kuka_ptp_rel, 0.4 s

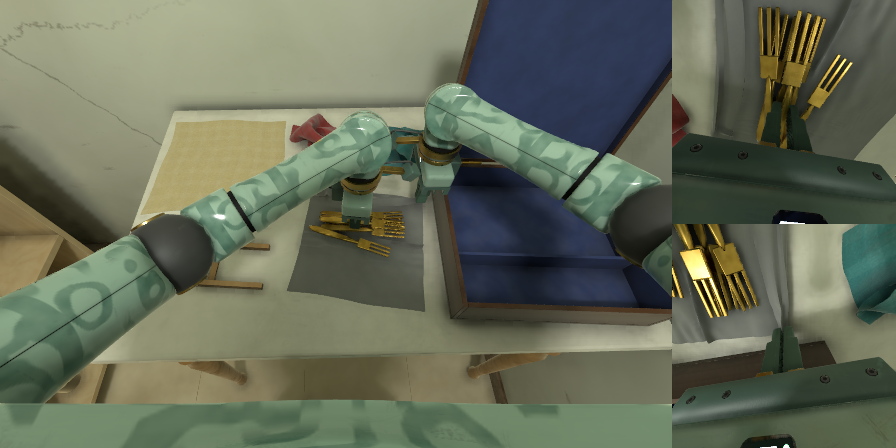R joints 63 26 -69 74 93 -105 -13, 537 -175 31, -1 0 -100, 100 0 -1, 2. L joints 55 -4 -61 66 79 -118 0, 479 -38 29, 1 0 -100, -99 11 -1, 9. Torso joints 344. Base. Head 0 58. Camera 133 0 566, 53 0 -85, 0 -100 0

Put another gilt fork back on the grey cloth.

R: GRIP(3.3)
L: PTP_REL {A1 0.06, A2 -0.20, A3 -0.01, A4 -0.63, A5 -0.23, A6 0.36, A7 -0.40}
L: GRIP(20.0)
